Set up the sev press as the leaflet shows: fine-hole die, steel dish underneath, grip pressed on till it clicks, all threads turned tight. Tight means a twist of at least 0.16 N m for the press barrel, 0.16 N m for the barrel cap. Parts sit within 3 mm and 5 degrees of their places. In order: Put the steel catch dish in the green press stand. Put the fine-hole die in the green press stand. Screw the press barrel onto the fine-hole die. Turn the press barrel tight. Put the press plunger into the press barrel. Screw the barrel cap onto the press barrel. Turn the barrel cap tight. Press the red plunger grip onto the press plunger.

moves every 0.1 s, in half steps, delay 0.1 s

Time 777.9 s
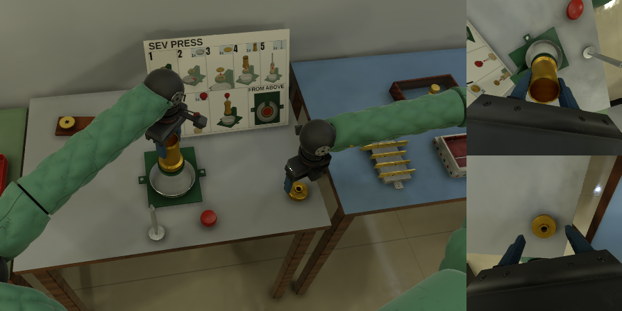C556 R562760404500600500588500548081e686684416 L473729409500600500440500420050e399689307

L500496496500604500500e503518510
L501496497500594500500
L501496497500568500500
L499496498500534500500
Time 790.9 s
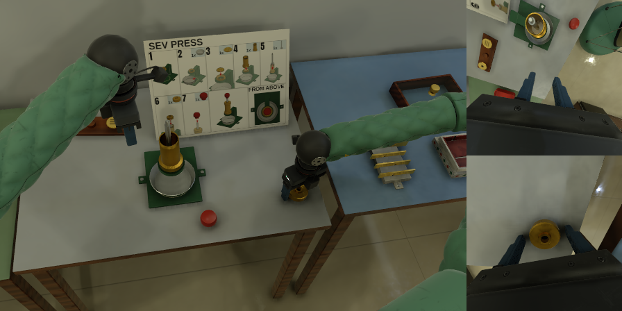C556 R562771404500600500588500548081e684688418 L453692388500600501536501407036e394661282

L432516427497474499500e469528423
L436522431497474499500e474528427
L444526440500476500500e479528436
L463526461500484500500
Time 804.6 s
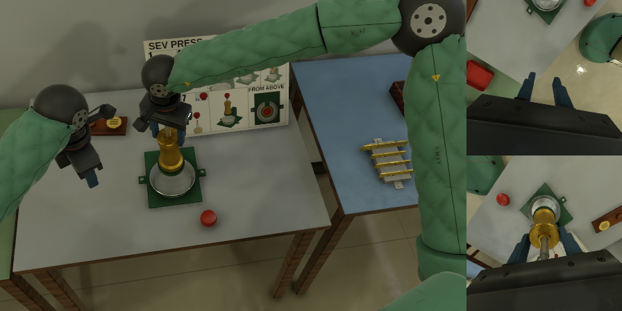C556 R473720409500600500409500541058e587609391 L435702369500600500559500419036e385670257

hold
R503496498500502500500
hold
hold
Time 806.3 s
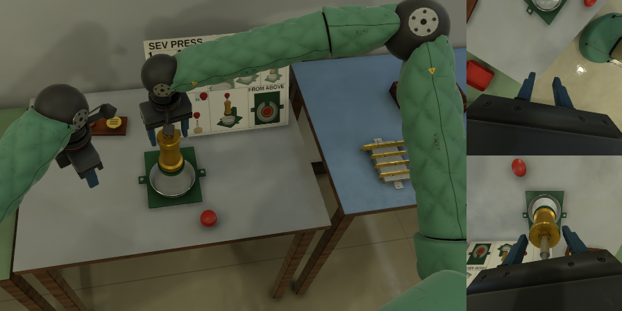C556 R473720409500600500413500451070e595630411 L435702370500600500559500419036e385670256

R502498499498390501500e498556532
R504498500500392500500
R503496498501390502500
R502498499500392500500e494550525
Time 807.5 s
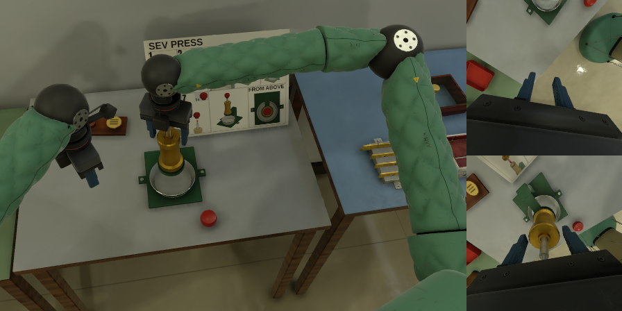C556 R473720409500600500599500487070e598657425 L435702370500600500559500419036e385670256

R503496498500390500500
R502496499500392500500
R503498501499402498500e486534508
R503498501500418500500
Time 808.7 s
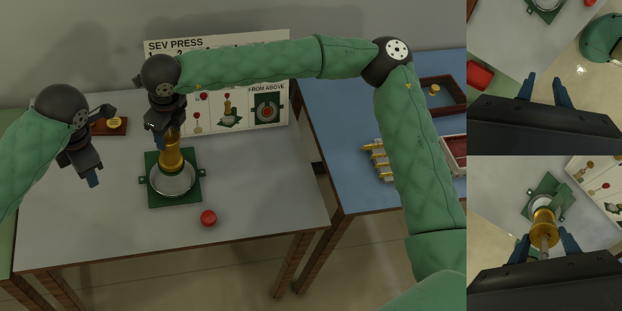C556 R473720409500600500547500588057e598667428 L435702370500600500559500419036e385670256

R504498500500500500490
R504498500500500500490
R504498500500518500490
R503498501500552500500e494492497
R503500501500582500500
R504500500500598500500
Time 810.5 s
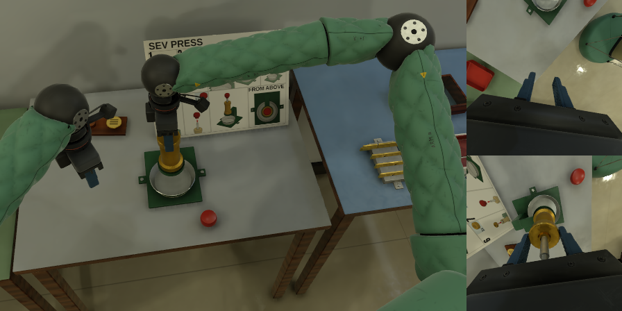C556 R473720409500600500493500400057e598642418 L435702370500600500559500419036e385670256

R503498501500610500500e479464475
R503496501502612499500
R503496501502608499500
R503496501502608499500e476462470
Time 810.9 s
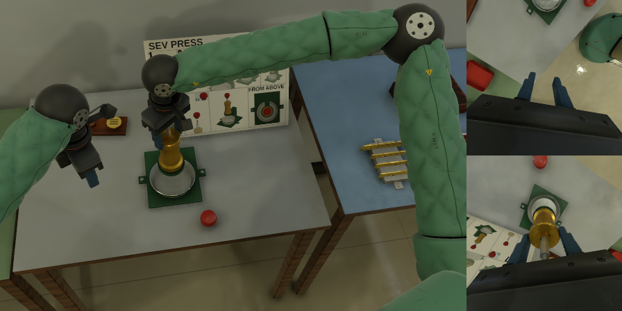C556 R473720409500600500427499431057e596634413 L435702370500600500559500419036e385670256

R503496501502610499500
R503496501502610499500e469458463
R503496501502604499500
R504496500502596499500
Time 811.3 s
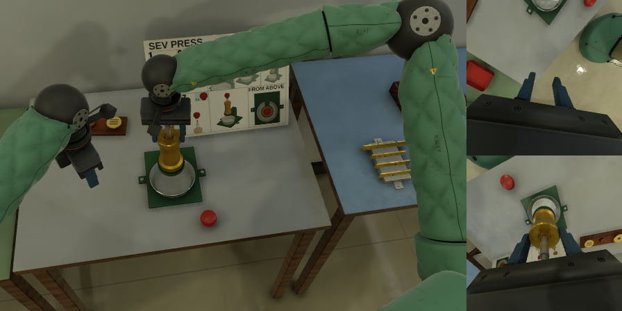C556 R473720409499600500400500505057e594624406 L435702370500600500559500419036e385670256

R504496500500568500500e470476473
R504496500499532498500
hold
hold
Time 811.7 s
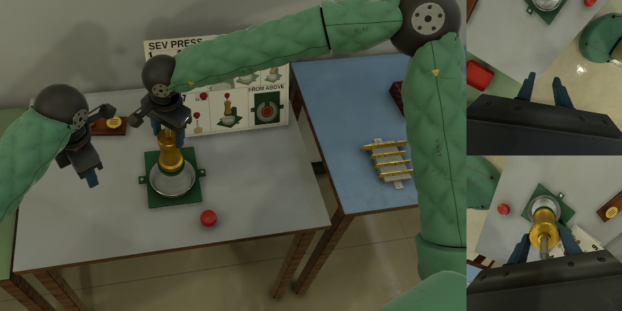C556 R473720409499600500415500553057e591617399 L435702370500600500559500419036e385670257

R504496500502500499513
hold
R503496501499498498500
hold
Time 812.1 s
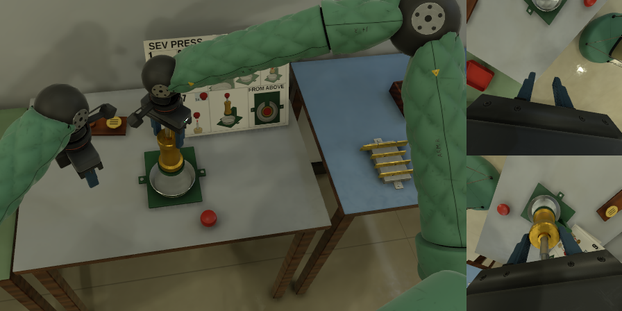C556 R473720409500600500416500554065e591616399 L435702370500600500559500419036e385670257

R503498498500494500500
R503498498500466500500
R502498499500432500500
R503500501500408500500
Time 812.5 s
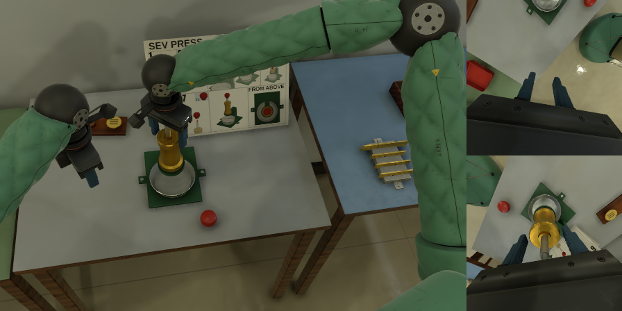C556 R473720409500600500410500543070e592618401 L435702370500600500559500419036e385670257

R503498501501396502500
R503498498500392500500e503556540
R503496498500392500500
R501496497500394500500
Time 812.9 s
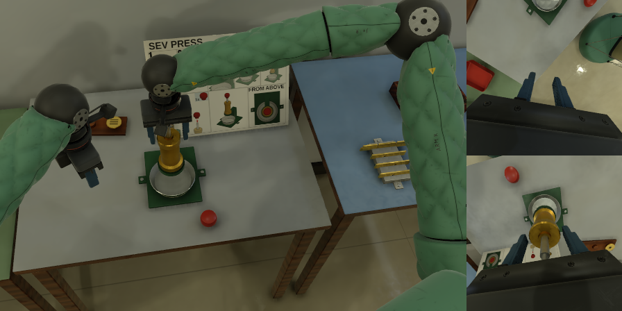C556 R473720409500600500405500469070e595629410 L435702370500600500559500419036e385670256

R503498501500392500500e499556533
R503498501500392500500
R503498498498392501500
R503498498498392501500e496552528
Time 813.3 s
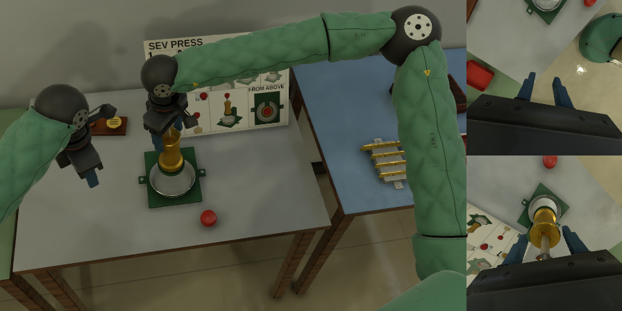C556 R473720409500600500467500406070e597642418 L435702370500600500559500419036e385670256

R504498500500390500500
R502496499500390500500
R502498499500392500500e493548520
R502498499500392500500
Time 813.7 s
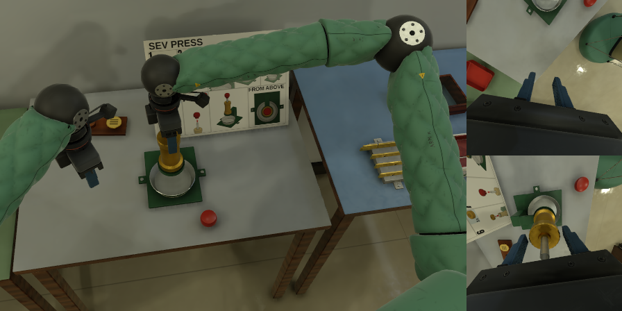C556 R473720409500600500539500408070e598648421 L435702370500600500559500419036e385670256

R503498498500392500500e491544517
R503498498498394501500
R502496499498390501500e492540514
R503498501500390500500
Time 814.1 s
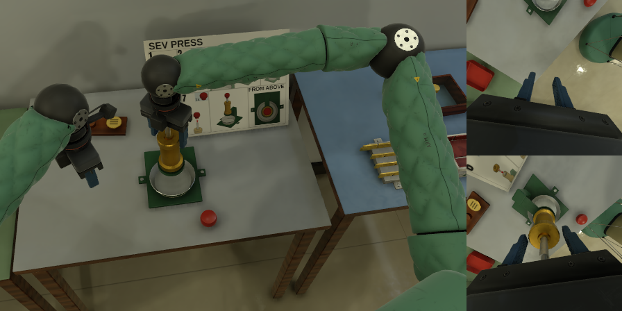C556 R473720409500600500594500466070e599656425 L435702370500600500559500419036e385670256

R502498499500392500500
R502498499500390500500e488540512
R504496500500394500500
R503498498500402500500
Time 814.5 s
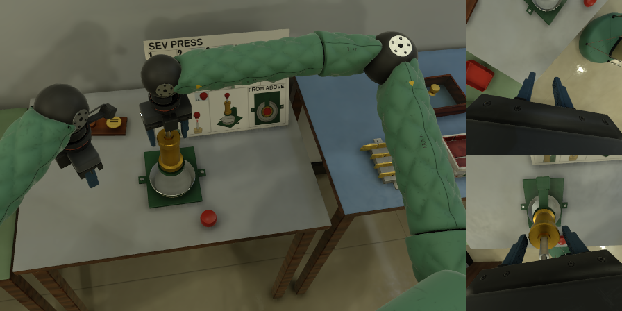C556 R473720409500600500589500546070e598663427 L435702370500600500559500419036e385670256

R502498499500416500500e488528507
R502498499500450500500
hold
hold
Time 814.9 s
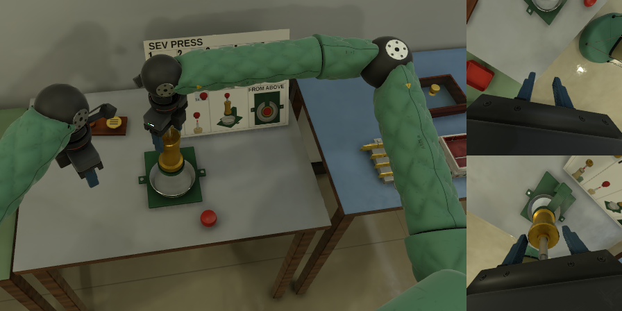C556 R473720409500600500547500588070e598667428 L435702370500600500559500419036e385670256

hold
R504496500500500500460
R504496500500500500460
R502496499500500500460
R502498499500500500460
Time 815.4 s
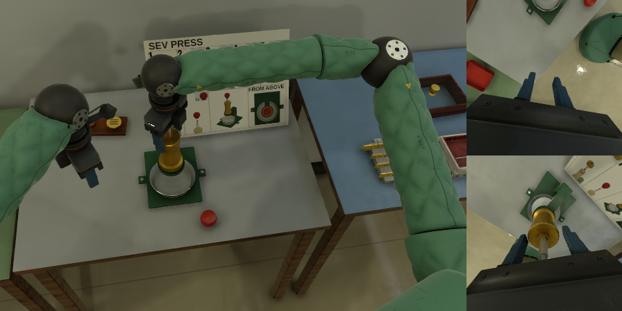C556 R473720409500600500547500588069e598667429 L435702370500600500559500419036e385670256

R503498501501500502490
R503498501501500502490
R503498501500520500490
R503498501500552500500
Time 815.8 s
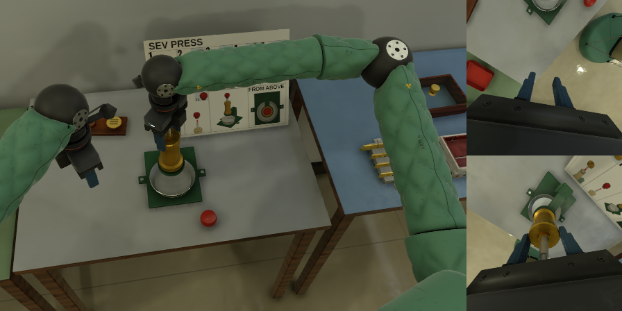C556 R473720409500600500547500588058e598667429 L435702370500600500559500419036e385670256

R503500501500582500500e491486493
R503498501500600500500
R503498501500608500500
R504498502500610500500e490478492
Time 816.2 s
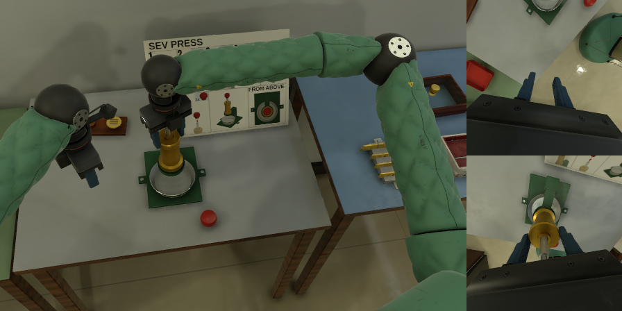C556 R473720409500600500586500551058e598663427 L435702370500600500559500419036e385670256

R504498502502614499500
R504498502502610499500e489476490
R504498502502610499500
R504498502502612499500e487470486
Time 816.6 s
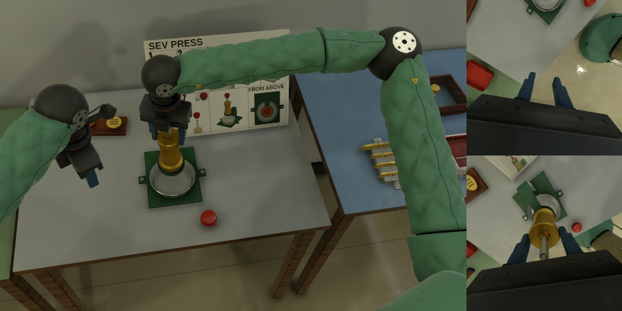C556 R473720409500600499596500471058e598657425 L435702370500600500559500419036e385670256

R505498501502610499500
R504498500502610499500e485468483
R504498500502610499500
R504498500500610500500e484468481
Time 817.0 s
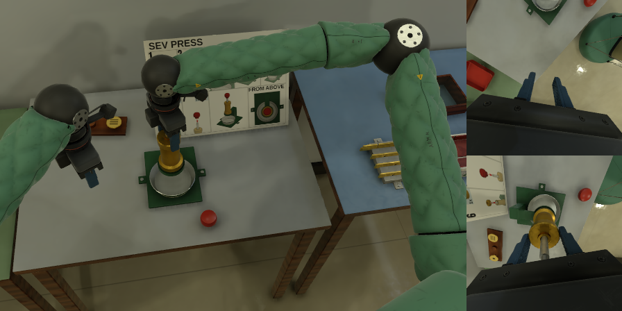C556 R473720409500600500534500406058e598647421 L435702370500600500559500419036e385670256

R504498500500612500500
R504498500502610499500
R504496500501608497500e480466477
R504496500499610498500
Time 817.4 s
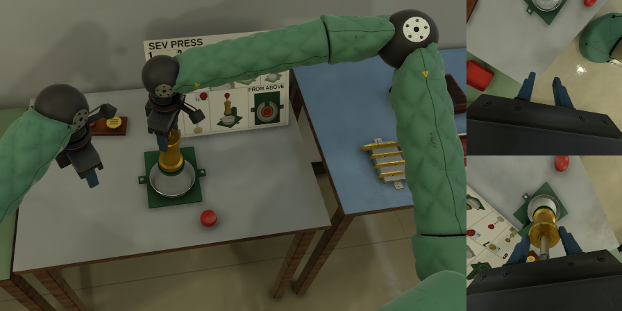C556 R473720409499600500462500407058e598641417 L435702370500600500559500419036e385670256

R504496500500612500500e477460472
R504496500502608499500
R504496500502610499500
R504496500502608499500e470460464
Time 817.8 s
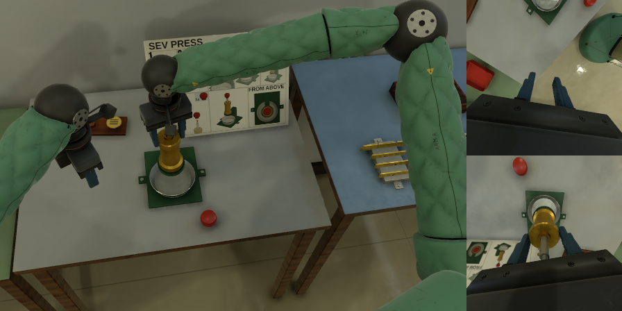C556 R473720409500600500406500466058e595630411 L435702370500600500559500419036e385670256

R504496500502606499500
R504496500500592500500
R504496500499566498500
R504496500499532498500
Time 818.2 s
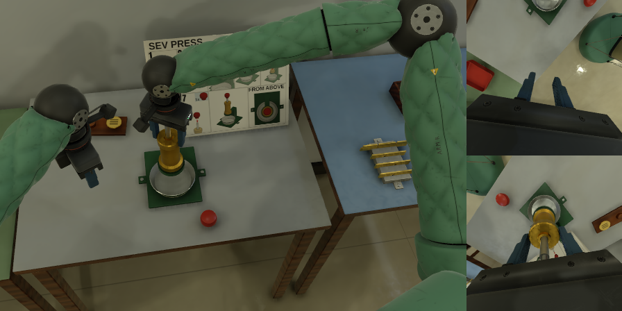C556 R473720409499600500411500546058e592619402 L435702370500600500559500419036e385670256

hold
hold
R504496500502500499513
hold
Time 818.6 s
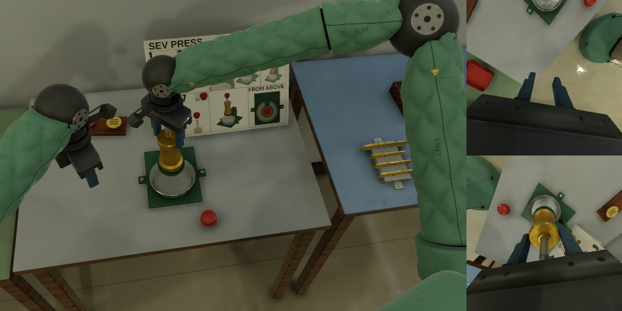C556 R473720409499600500415500553058e592619401 L435702370500600500559500419036e385670257

R504496500499498498500
hold
R502496499500494500500
R502498499500466500500
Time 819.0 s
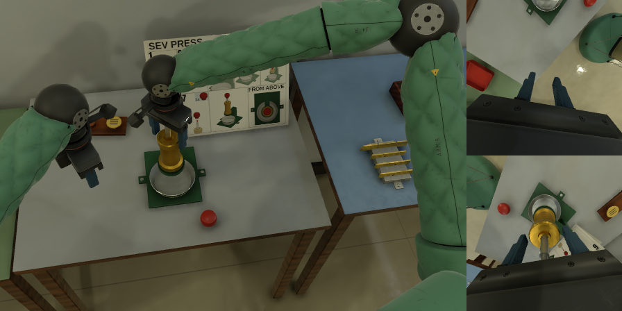C556 R473720409500600500415500553071e592619401 L435702370500600500559500419036e385670257

R502498499500432500500e496540533
R503500501500408500500
R502498499500394500500
R503498498500390500500e504560542
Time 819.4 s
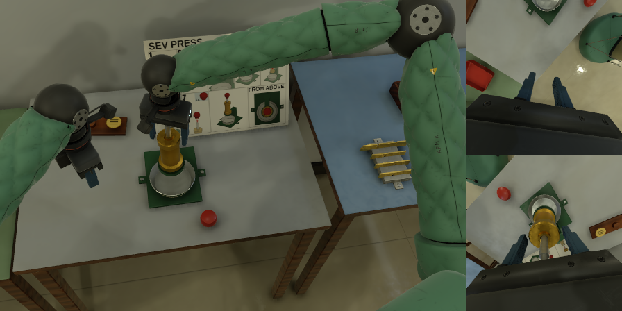C556 R473720409500600500401500511071e593624406 L435702370500600500559500419036e385670257

R503498498501392502500
R503498498500392500500
R503496501500394500500e496556533
R502498499498392501500
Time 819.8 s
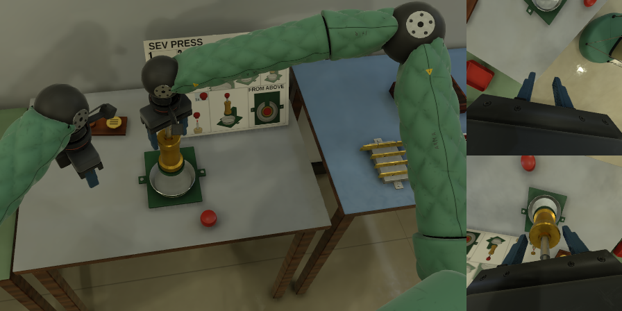C556 R473720409500600500425501434071e596635414 L435702370500600500559500419036e385670256

R502498499498390501500e496552528
R503498501500390500500
R503496498500390500500
R503498498500390500500e492550521
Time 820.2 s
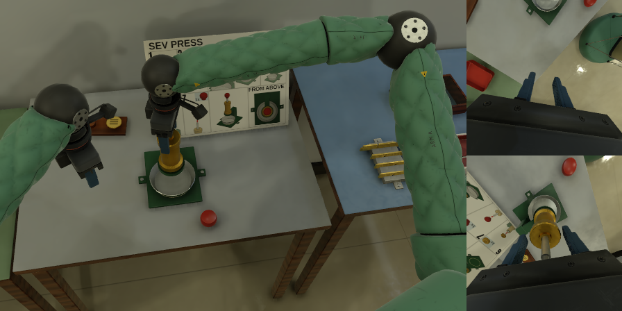C556 R473720409500600500497500400071e598644419 L435702370500600500559500419036e385670256

R502498499500392500500
R502498499500392500500e490546518
R504498500500392500500
R503498498498392501500e490542515
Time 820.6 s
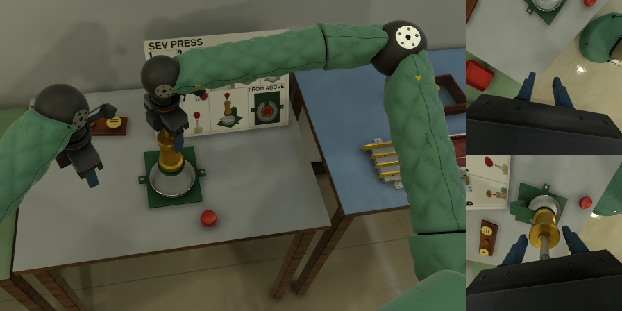C556 R473720409500600500573500431071e598653423 L435702370500600500559500419036e385670256

R502498499498392501500
R502496499500392500500
R503498498500390500500e488538512
R502498499500390500500
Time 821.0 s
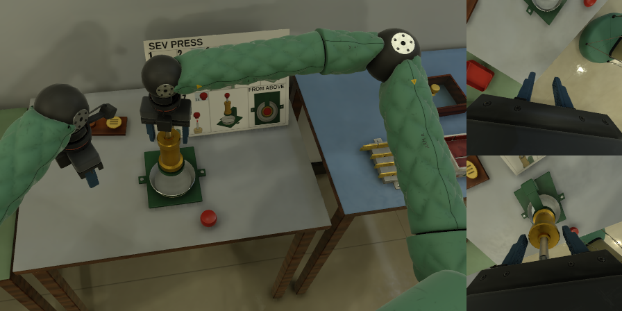C556 R473720409500600500599500517071e598662427 L435702370500600500559500419036e385670256

R502496499500392500500
R503498501500402500500e489536509
R504498500500418500500
R503496498500450500500
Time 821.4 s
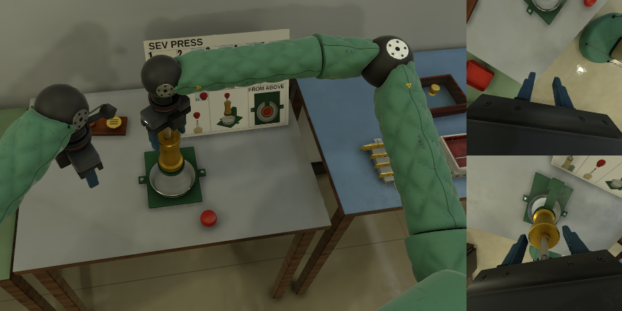C556 R473720409500600500559500581071e598668429 L435702370500600500559500419036e385670256

hold
R502498499500498500500
hold
hold
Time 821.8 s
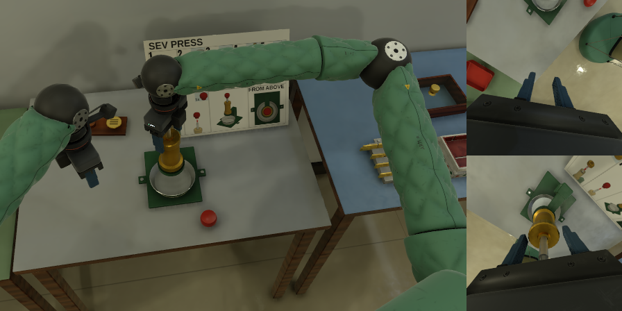C556 R473720409500600500547500588071e598668429 L435702370500600500559500419036e385670256

R504496500501500502460
R504496500501500502460
R502496499500500500460
R503498501500502500460
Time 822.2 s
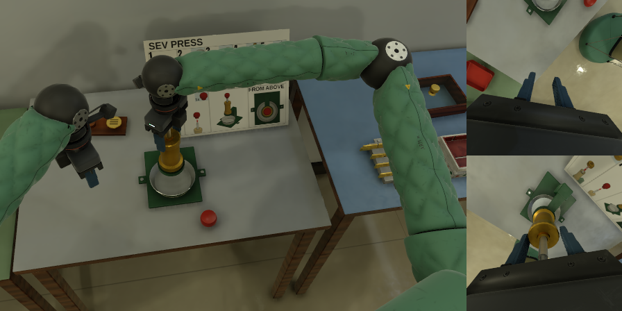C556 R473720409500600500547500588058e598668429 L435702370500600500559500419036e385670256

R503498501500506500490
R503498501500534500490e491492496
R503498501500568500490
R503498501500594500500
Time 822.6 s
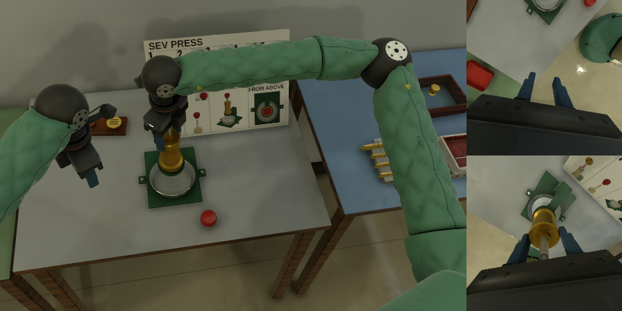C556 R473720409500600500556500583058e598667428 L435702370500600500559500419036e385670256

R503498501500606500500e491482493
R504498502500608500500
R504498502500610500500
R504498502502612499500e489476490
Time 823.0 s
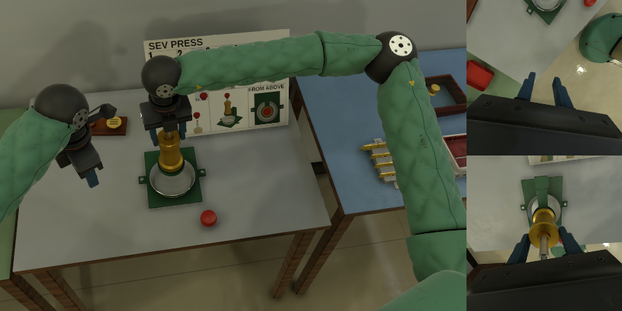C556 R473720409500600499597500523058e598662427 L435702370500600500559500419036e385670256

R504498502502612499500
R504498502502608499500e487472486
R504498502502612499500
R505498501502612499500e486470485
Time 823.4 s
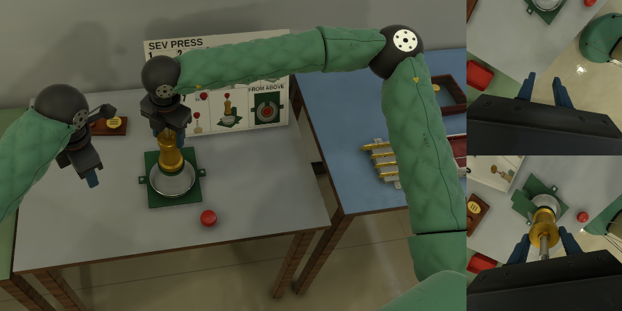C556 R472721409500600499583500444058e598655424 L435702370500600500559500419036e385670256

R505498501500610500500
R505498501500612500500e485468483
R505498501501612497500
R505498501501612497500e481466479
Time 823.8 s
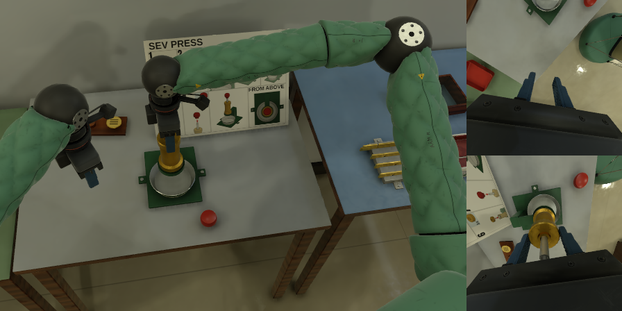C556 R472721409499600500514500401058e598647421 L435702370500600500559500419036e385670256

R504496500500612500500
R504496500500610500500e480464477
R504496500500610500500
R504496500500612500500
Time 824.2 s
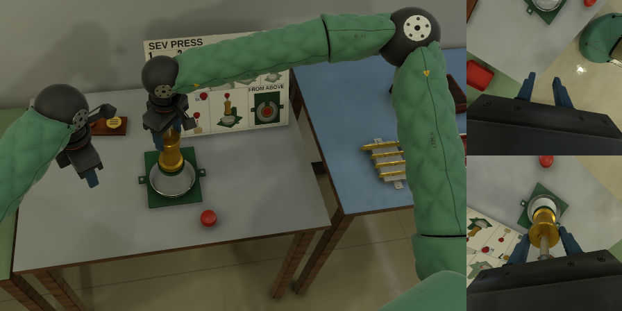C556 R472721409500600500436500423058e597638416 L435702370500600500559500419036e385670257

R504496500499610498500e473462470
R504496500499610498500
R504496500502608499500
R504496500502596499500
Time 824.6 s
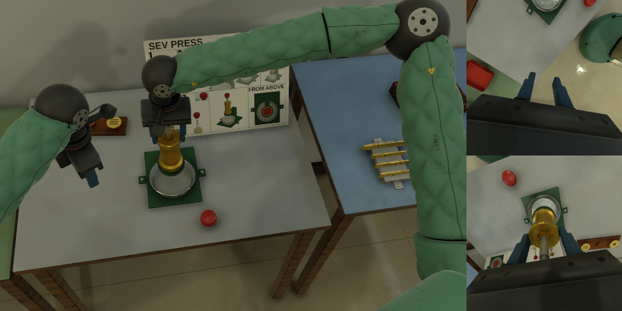C556 R473721409500600499400500497058e595627408 L435702370500600500559500419036e385670256

R504496500500582500500
R503496498500552500500
R502496496500520500500
hold
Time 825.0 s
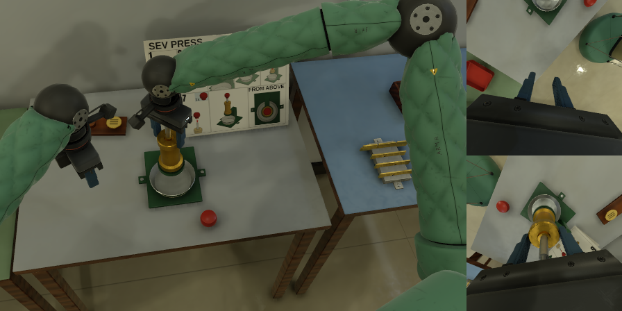C556 R473721409500600500414500551058e592620402 L435702370500600500559500419036e385670256

hold
R503496498500504500515
hold
hold
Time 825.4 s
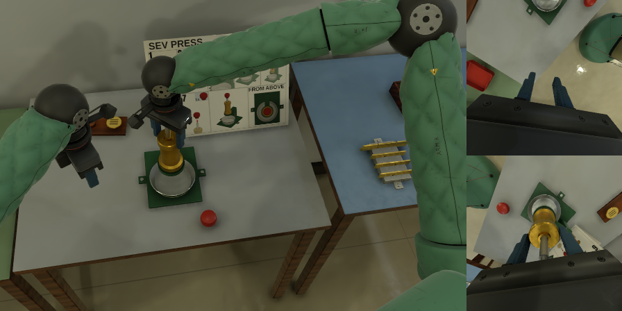C556 R473721409500600500415500552073e592620402 L435702370500600500559500419036e385670256

R503496501
hold
hold
hold
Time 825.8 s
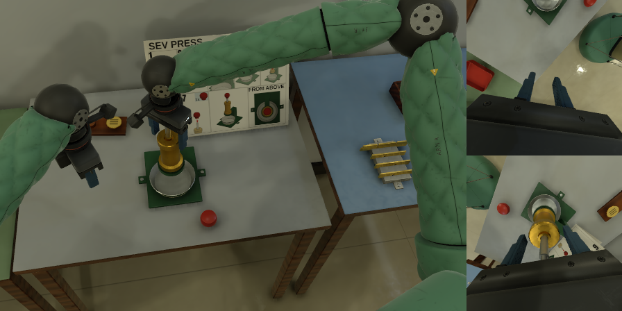C556 R473721409500600500415500553073e592620402 L435702370500600500559500419036e385670256

R502488499
R503476498e489500497
R503450498
R502426496500498500500
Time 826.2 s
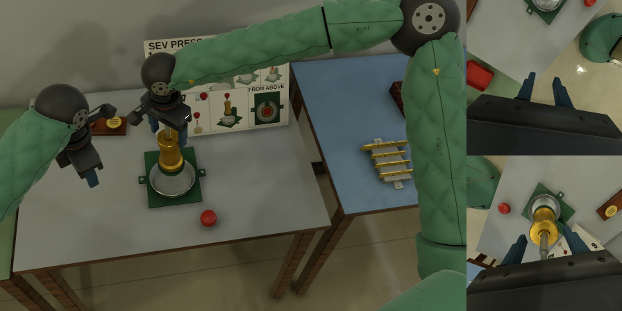C556 R473715409500600500415500553073e593617400 L435702370500600500559500419036e385670256

R501424490500492500500
R499438482500486500500
R498478469499476503500
R499512459499468503500
